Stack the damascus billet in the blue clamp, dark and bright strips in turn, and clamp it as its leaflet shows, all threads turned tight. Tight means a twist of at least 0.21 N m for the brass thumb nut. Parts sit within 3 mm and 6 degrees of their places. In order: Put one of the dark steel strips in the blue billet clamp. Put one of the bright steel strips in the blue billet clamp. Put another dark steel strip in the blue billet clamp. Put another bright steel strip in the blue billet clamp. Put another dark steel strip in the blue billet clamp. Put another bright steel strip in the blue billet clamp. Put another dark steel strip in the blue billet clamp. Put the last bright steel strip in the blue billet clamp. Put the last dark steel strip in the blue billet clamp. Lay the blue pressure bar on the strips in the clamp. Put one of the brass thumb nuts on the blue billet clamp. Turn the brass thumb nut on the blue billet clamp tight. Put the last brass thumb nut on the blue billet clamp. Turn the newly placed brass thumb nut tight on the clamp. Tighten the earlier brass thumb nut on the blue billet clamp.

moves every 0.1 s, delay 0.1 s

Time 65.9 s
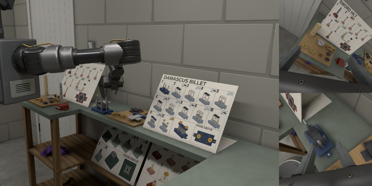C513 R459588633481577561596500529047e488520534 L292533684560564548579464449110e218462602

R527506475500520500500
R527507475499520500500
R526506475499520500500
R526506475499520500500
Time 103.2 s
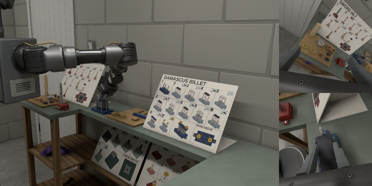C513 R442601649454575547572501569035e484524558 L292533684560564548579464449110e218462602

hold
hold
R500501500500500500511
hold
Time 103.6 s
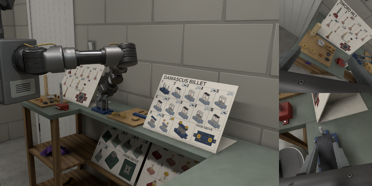C513 R442602649454575547572501569035e484525558 L292533684560564548579464449110e218462602

hold
hold
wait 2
R500493500
R501486499
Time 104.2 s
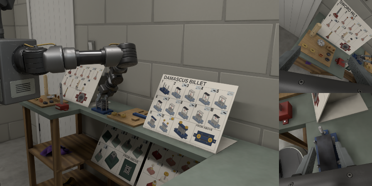C513 R441602649454575547572501569046e484525558 L292533684560564548579464449110e218462602

R503477498499500499500
R508471495498500498500
R517473489496500496500
R528482482494500494500 L501500500
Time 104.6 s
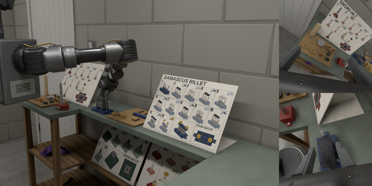C513 R444592647456577546572500569046e484517555 L292533684560564548579464449110e218462602

R538492477492500492500 L500500500
R544500474490500491500e498479493
R545506473489500491500
R545510473489500490500 L500500500
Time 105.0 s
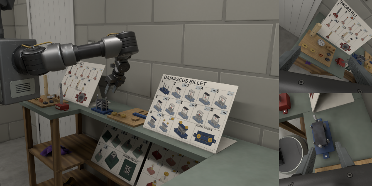C513 R458589639464585538573500569046e484511551 L292533684560564548579464449110e218462602

R545513472490500490500
R545514472490500490500
R546515471489500490500e499500504
R546515472489500490500e500506506
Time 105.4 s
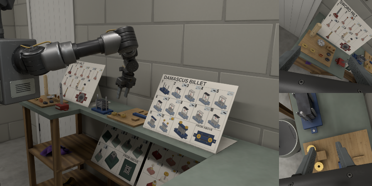C513 R477593627476594525573500569046e483507550 L292533684560564548579464449110e218462602

R546516472489500490500e501510506 L501500500
R543517473490500490500
R535519479490500490500e499511511 L500500500
R526521484491500491500e498512515
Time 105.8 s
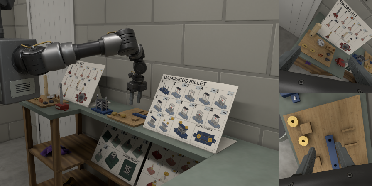C513 R495600616489599511573500569046e484510552 L293533684560564548579464449110e218462602

R515518491493500493500e498510514
R507514496495500495500
hold
R500503500
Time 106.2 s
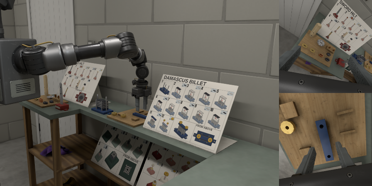C513 R503607611499600501573500569046e483514557 L292533684560564548579464449110e218462602

hold
hold
R499505500500500499492
R499511500
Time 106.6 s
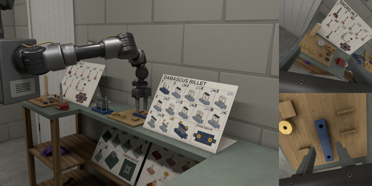C513 R503608611500600500573500569046e483515558 L292533684560564548579464449110e218462602

R500517500499500500500
R500519500
R500516500
R500509500
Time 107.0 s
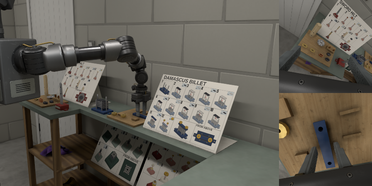C513 R503615612500600499573500569038e483519560 L292533684560564548579464449110e218462602

R500504499
hold
R500500500
hold
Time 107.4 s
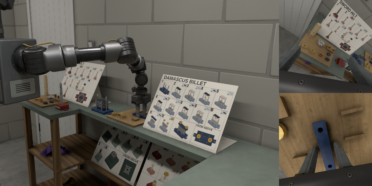C513 R503616611500600499573500569038e483520560 L292533684560564548579464449110e218462602

R500500501500500500462
hold
hold
hold
hold
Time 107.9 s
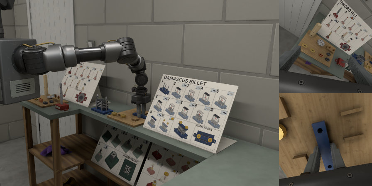C513 R503617612500600499573500569024e483520560 L292533684560564548579464449110e218462602

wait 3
R500495500
R500490500
R497480501
R493472503
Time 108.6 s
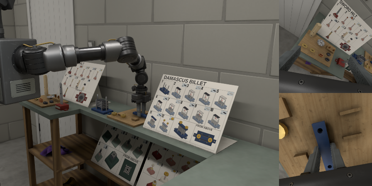C513 R503613612500600499573500569024e483518559 L293533684560564548579464449110e218462602

R484467509
R474468516
R465473522 L499500500
R459476525
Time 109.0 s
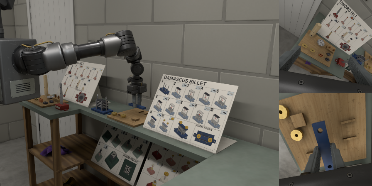C513 R495601616501600499573500569024e482512560 L292533684560564548579464449110e218462602

R457478526
R457479526 L500500500
R457482525e484483523
R456486526e481481525
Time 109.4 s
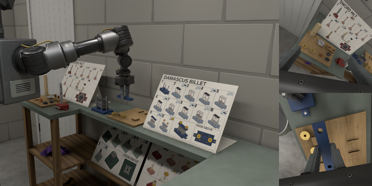C513 R475592628501600499573500569024e475504570 L292533684560564548579464449110e218462602

R455489528501499500500e480487528
R454494528e480494529
R455497527
R455498527
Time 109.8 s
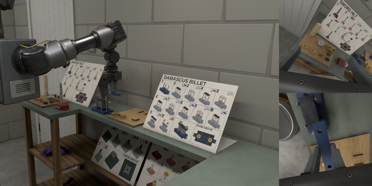C513 R455589640501600500572499569024e466501583 L292533684560564548579464449110e219462602

R464501522
R473505517
R484507509
R494506504
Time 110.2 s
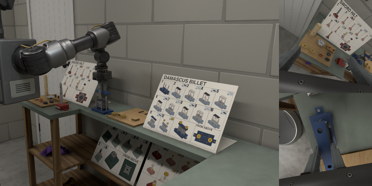C513 R443591647501600500572500569024e460502591 L292533685560564548579464449110e218462602

R499503501
hold
hold
hold
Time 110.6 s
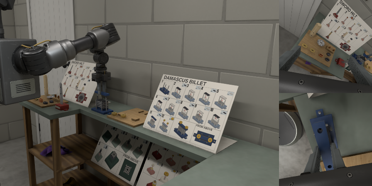C513 R443592648501600500572499569024e460503592 L292533684560564548579464449110e218462602

R500501499
R500503499
R500507499499500501500
R500511499
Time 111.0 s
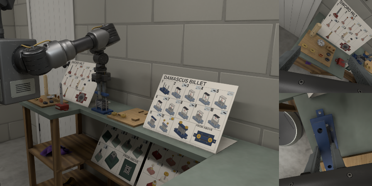C513 R443593647500600500572500569024e460504592 L292533684560564548579464449110e218462602

R500516500
R500518500
R500516499
R500509499
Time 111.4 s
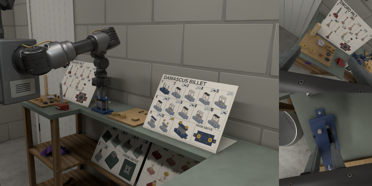C513 R443600647500600499572501569024e460508593 L292533684560564548579464449110e218462602

R500503499
hold
hold
hold
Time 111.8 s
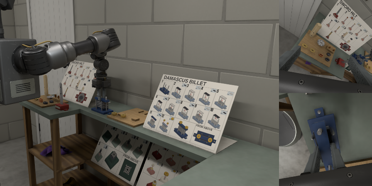C513 R443602647500600499572501569024e460510593 L292533684560564548579464449110e218462602

R500500500500500500518
hold
hold
hold
hold
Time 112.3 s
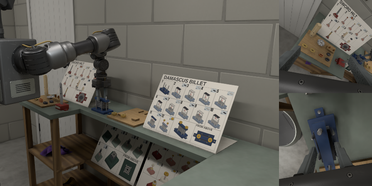C513 R443602647500600499572501569042e460510594 L292533684560564548579464449110e218462602

hold
R500493500
R500485499
R504476495502501501500
R509472489504503503500
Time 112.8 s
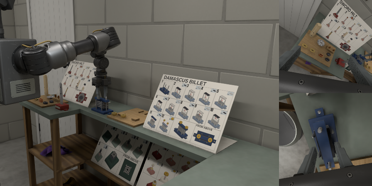C513 R443596647500600500572500569042e461506591 L292533685560564548579464449110e218462602

R519476479507506506500
R528486470509508509500
R534496465512509510500e542508430
R536503463513510510500 L501499499
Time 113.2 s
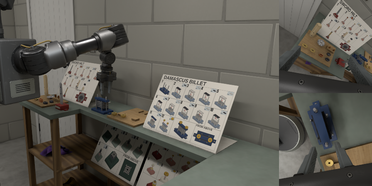C513 R452590638491599511578500562042e472504576 L292533684560564547578464449110e218462602

R534510462514511509500
R533515463514511509500
R532518464514511508500
R532520466515511508500
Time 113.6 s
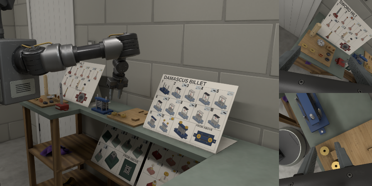C513 R466594622482593533587500549042e486514544 L292533684560564548578464449110e218462602

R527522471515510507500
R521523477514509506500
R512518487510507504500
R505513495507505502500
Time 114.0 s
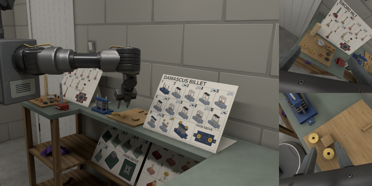C513 R477603611479582553593500536042e488526516 L292532684560564548579464449110e218462602

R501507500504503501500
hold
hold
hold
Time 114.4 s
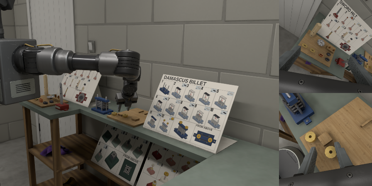C513 R477606610480579558594500533042e487530511 L292533684560564548579464449110e218462602

hold
R500501500500497500500
R500503501500493500500
R501505501499489500500
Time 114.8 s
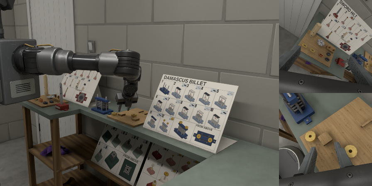C513 R478606610479579558593499536042e487530511 L292533684560564548579464449110e218462602

R503506501499485500500e503496516
R503508501500484501500e503496518
R503510500500486501500
R501512500500491500500
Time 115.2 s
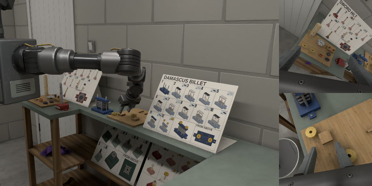C513 R479609611467579551584500554042e488529517 L292533684560564548579464449110e218462602

R500513500
R500511499500499500500
R501507499
R500503500
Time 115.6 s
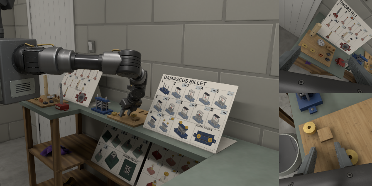C513 R479614610464579549581500559042e488530521 L292533684560564548579464449110e218462602

hold
hold
hold
R500496500
R500491500
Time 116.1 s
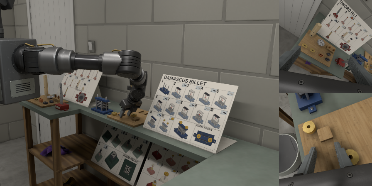C513 R479615611464579549581500559042e488531521 L292533684560564548579464449110e218462602

R500485500
R500482500
R500483500
R500488499
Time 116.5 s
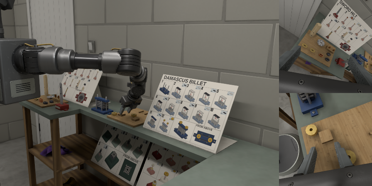C513 R479609611464579549581500559042e488529520 L292533684560564548579464449110e218462602

R500493500
hold
hold
hold
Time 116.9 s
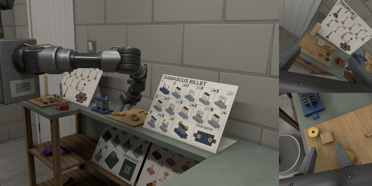C513 R479606611464579549581500559042e488527519 L292533684560564548579464449110e218462602

L500500500
hold
R500501501
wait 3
R502498500500502500500
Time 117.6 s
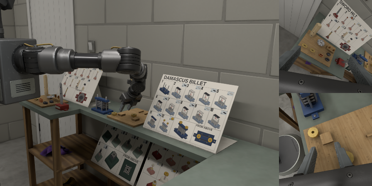C513 R479606611464579549581500559042e488527519 L292533684560564548579464449110e218462602

R506497501500505500500
R512495503500509500500
R517493504501513500500
R521491504501516500500
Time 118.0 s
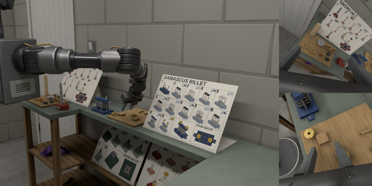C513 R482604612469579552586500551042e488527518 L292533684560564548579464449110e218462602

R521492503501517500500
R518495504501517500500
R515500503501518500500
R510506502501517500500
